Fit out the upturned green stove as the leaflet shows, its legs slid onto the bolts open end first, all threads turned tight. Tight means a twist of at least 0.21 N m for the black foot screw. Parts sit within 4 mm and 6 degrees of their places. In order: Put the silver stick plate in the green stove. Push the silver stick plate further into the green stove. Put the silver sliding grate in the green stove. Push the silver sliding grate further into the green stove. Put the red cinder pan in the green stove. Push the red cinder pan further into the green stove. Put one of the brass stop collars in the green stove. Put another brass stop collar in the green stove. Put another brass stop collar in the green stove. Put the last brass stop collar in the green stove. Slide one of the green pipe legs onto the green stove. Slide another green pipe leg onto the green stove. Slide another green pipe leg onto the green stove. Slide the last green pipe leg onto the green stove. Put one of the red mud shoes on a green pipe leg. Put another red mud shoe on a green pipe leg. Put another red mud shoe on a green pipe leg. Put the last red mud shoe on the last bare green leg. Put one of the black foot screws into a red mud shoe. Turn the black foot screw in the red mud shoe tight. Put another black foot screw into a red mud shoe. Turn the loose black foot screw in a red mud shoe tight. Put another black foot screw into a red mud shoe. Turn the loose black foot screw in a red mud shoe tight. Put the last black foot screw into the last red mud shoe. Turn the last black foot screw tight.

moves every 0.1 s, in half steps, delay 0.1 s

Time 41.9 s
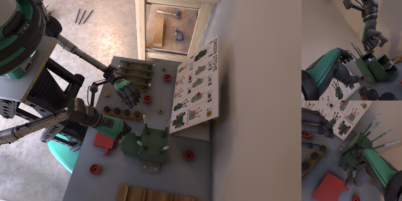C561 R472691319500600500599500484022t517521606i517573608m506543574r490540565l479539559e367649292 L483691350551541425477591534060t515491624i521415626m504415625r488415622l473413610e390651423

hold
hold
Rt500499501i500501502
Rt501495509i500507511m499501512
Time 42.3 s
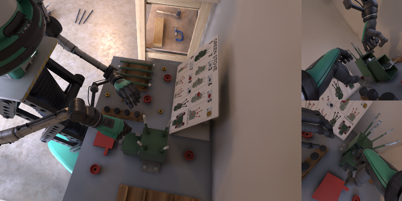C561 R472691319500600500599500484022t517521606i517573608m506543574r490540565l479539559e368649292 L484691350551541425477591534060t515491624i521415626m504415625r488415622l473413610e390651423

Rt501484517i501520517m498514535
Rt499473516i505527514m499537547
Rt501473508i505521506m501557537
Rt498484500i506508500m502543517
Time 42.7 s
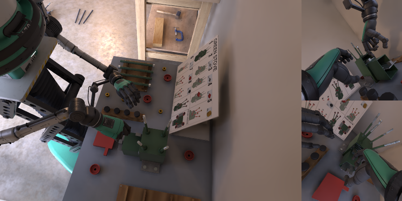C561 R472691319500600500599500484068t517500625i519599626m505566618r490540565l479539559e368649292 L484691350551541425477591534060t515491624i521415626m504415625r488415622l473413610e390651423

Rt498493498i503504499m501528502
Rm500512499
Ri501503499m500507499
hold
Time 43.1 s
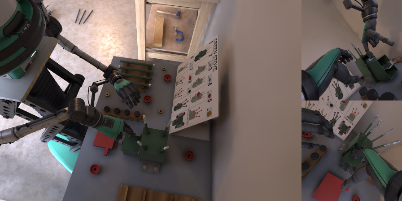C561 R472691319500600500599500484096t515489623i523605624m506606626r490540565l479539559e368649292 L484691350551541425477591534060t515491624i521415626m504415625r488415622l473413610e390651423

R486488498504500500500t500502501i500498501m500498500
R460468493512502498500m500497500
R436482490526504495500
R422522488538504493500
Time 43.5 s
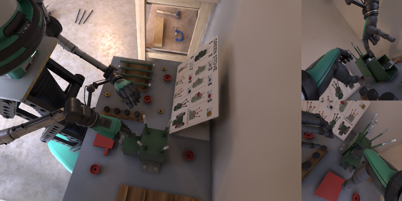C561 R464688318502599510599500483096t515490624i523603625m506604625r490540565l479539559e358645289 L484691350551541425477591534060t515491624i521415626m504415625r488415622l473413610e390651423

R430564488540504493500
R454594489536504495500
R476596493524504495500
R490574496512502498500
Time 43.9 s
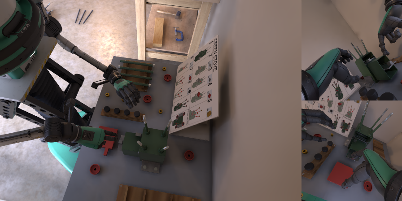C561 R454705317507594534598500480096t515491624i523603625m506603625r490540565l479539559e347637283 L484691350551541425477591534060t515491624i521415626m504415625r488415622l473413610e390651423

R496542500
R500516500
hold
hold
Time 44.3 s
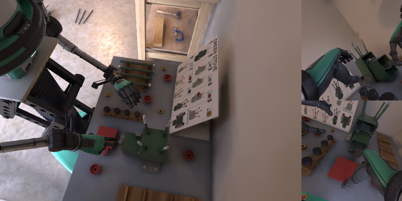C561 R453710317507593536598500480096t515491624i523603625m506603625r490540565l479539559e348637283 L484691350551541425477591534060t515491624i521415625m504415625r488415622l473413610e390651423

hold
R500508500
R500516500
R500520500
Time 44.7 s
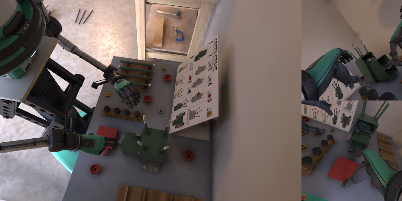C561 R453712317507593536598500480096t515491624i523603625m506603625r490540565l479539559e349638283 L484691350551541425477591534060t515491624i521415625m504415625r488415622l473413610e390651423

R500524500
R500524500
R500522500
R500518500
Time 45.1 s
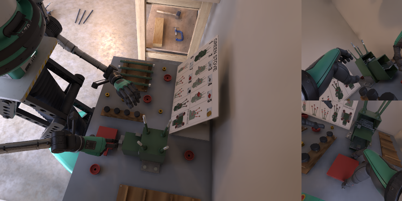C561 R453717317507593536598500480096t515491624i523603625m506603625r490540565l479539559e350639284 L484691350551541425477591534060t515491624i521415625m504415625r488415622l473413610e390651423

R500516500502500500500
hold
hold
hold
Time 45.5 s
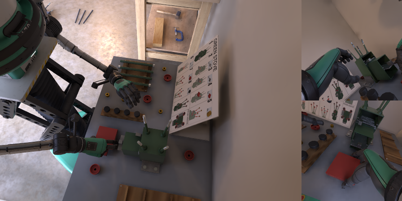C561 R453719317507593537598500480096t515491624i523603625m506603625r490540565l479539559e351639284 L484691350551541425477591534060t515491624i521415626m504415625r488415622l473413610e390651423

Rt500504500i500497500m500497500
Rt500509500i500492500m500492500
Rt500504501i500494501m500499500
Rt500511503m500495501r500501499l500500499
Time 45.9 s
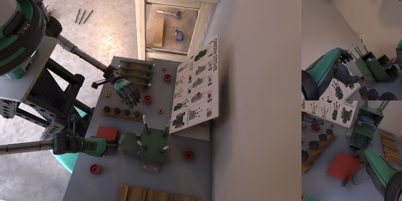C561 R453719317507593537598500480088t515495624i523598625m507599625r490540565l479539559e351639284 L484691350551541425477591534060t515491624i521415626m504415625r488415622l473413610e390651423

Rt501529503i499489503m499489501r500501498l500500498
Rt502547498i499479503m499479499r500500497l501500497
R500502500t502547497i499476503m499478499r500500497
Rt502545496i499474502m499476498r500500497l501501498
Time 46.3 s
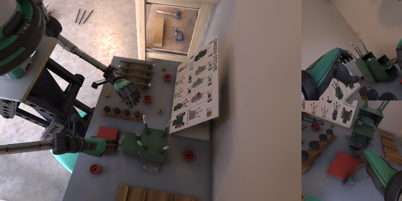C561 R453719317508593537598500480085t515500626i524600626m507599626r491540563l479539556e351639284 L484691350551541425477591534060t515491624i521415626m504415625r488415622l473413610e390651423

Ri498473502r500500497l500500498
Rl500500498
Ri498474502r500500497l500500498
hold
Rr499501498l500501498e511496474
Re523490449
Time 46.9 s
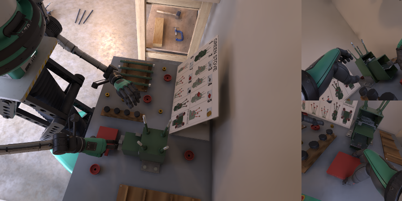C561 R453719317508593537598499480084t515500626i523599626m506599625r491540558l479540553e352639282 L484691350551541425477591534060t515491624i521415625m504415625r488415622l473413610e390651423

Re528486441
Rr500501498l500501499e532486443
Re534484445
Re538484447
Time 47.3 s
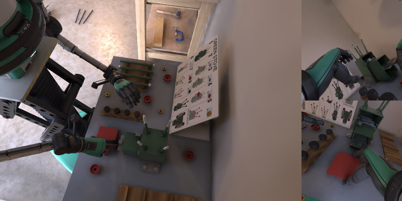C561 R453719317508593537598499480084t515499626i523599626m506599625r490541557l478541552e358636270 L484691350551541425477591534060t515491624i521415626m504415625r488415622l473413610e390651423

Rr500502499e541482451
R498498500e537482455
R490484502e519480465
R484468504e497476474
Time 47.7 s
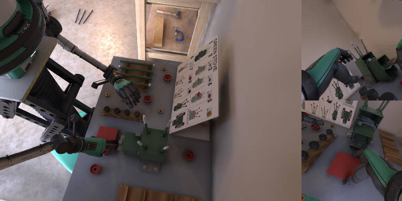C561 R452718317508593536598500480084t515499626i523599626m506599625r490543556l478542551e364632261 L484691350551541425477591534060t515491624i521415625m504415625r488415622l473413610e390651423

R478450505
R478440505
R498498498500500500500
L498498496
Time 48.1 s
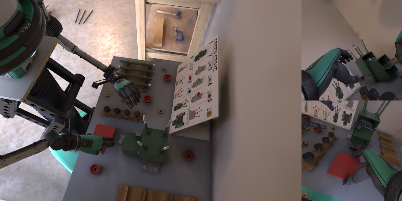C561 R450713318507593537598500480084t515499626i523599626m506599625r490543556l478542551e362629259 L484691350551541425477591534060t515491624i521415625m504415625r488415622l473413610e390651423

hold
R502498498
hold
hold
R500498496 L500500496 B500501500
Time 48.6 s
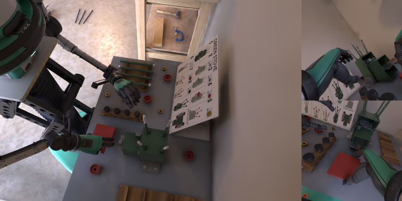C561 R450713318508593537598500480084t515499626i523599626m506599625r490543556l478542551e362629259 L483691350551541425477591534060t515491624i521415626m504415625r488415622l473413610e390651423

R500498492 L500500492 B500503500
R498498486 L498500488 B500505501
R498498484 L498500484 B500508500
R495498482 L495500480 B500510500
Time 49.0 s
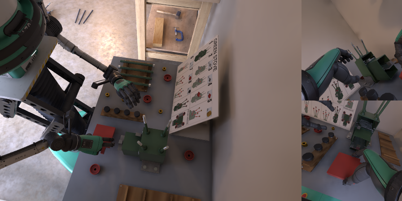C561 R450713317507593537598500480084t515499626i523599626m506599625r490543556l478542551e363628260 L483691349552541425477591534060t515491624i521415626m504415625r488415622l473413610e390651424

R495498478t501544496m501477499 L495500480 B500512500
R495498474 L495500476 B501513500
R495498472 L495498472 B501515500
R495498470 L495498470 B500515500
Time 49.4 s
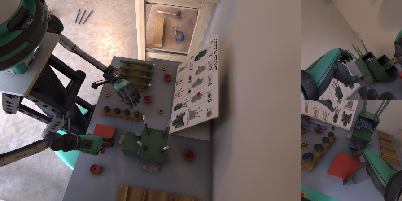C561 R451713317508593537598500480084t513500626i523598626m507599626r490543556l478542551e363625263 L484691349552541425477591534060t515491624i521415626m504415625r488415622l473413610e392651426

R493498472 L495500472 B500515500
R493498472t504544496 L493500472 B500514500
R495498472 L493500472 B500514500
R495498474 L495500476 B500513500
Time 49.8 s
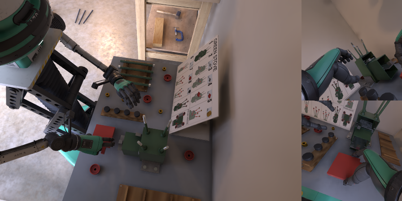C561 R451713318508593537598500480084t513500625i524598626m507599626r490543556l478542551e364621266 L484691349552541425477591534060t515491624i521415626m504415625r488415622l473413610e393651429

R495498478 L495498478 B500511500
R498498484t505544497 L497498482 B500509500
R498500486 L498500488 B500507500
R498500492 L498500492
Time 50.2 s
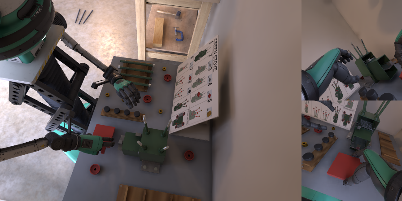C561 R451713318508593537598500480084t514499626i524598626m507599626r490543556l478542551e364619269 L484691350552541425477591533060t515491624i521415626m504415625r488415622l473413610e394651431

R498498496 B500501500
hold
hold
hold
